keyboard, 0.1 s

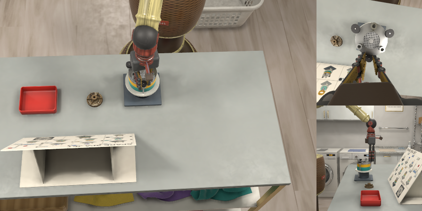R 16 1355 791, 0 100 0, 97 0 24, 22. Base. Camera 1522, 5 89 46, 100 -5 0

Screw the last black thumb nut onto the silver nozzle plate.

> e1 x9
